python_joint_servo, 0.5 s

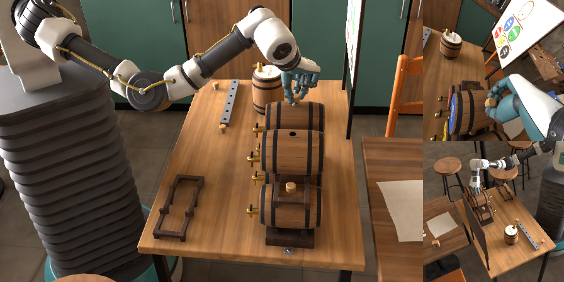R joints 47 49 70 60 -91 -32, 531 -543 286, -1 0 -100, 94 35 -1, 16, tips 15 29 124, 24 60 125, 6 60 125, -10 43 56, -22 42 51. Torso joints 369. Base. Camera -51 -1364 918, 30 74 -60, 89 -44 -10
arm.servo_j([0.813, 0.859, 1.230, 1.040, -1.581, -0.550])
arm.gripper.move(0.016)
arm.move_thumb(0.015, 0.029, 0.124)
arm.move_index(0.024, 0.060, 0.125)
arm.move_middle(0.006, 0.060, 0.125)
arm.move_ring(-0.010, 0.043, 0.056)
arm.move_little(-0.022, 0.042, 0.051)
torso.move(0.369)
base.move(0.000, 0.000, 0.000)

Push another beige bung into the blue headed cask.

arm.servo_j([0.805, 0.857, 1.225, 1.040, -1.570, -0.556])
arm.gripper.move(0.002)
arm.move_thumb(0.017, 0.044, 0.119)
arm.move_index(0.022, 0.049, 0.121)
arm.move_middle(0.006, 0.056, 0.123)
arm.move_little(-0.021, 0.042, 0.051)
